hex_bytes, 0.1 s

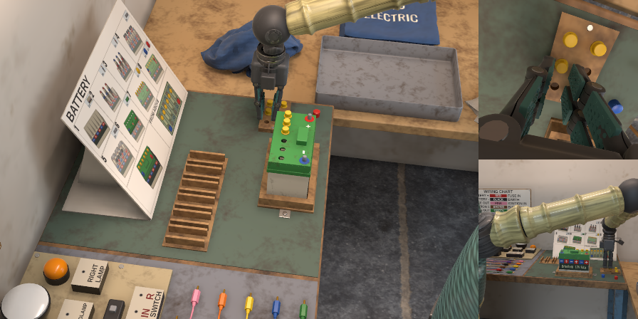R 87 1091 1282, 1 100 0, 99 0 -15, 21. Camera 1133, 1 70 71, 100 -2 0

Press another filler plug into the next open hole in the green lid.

7FB809810800800800D0B
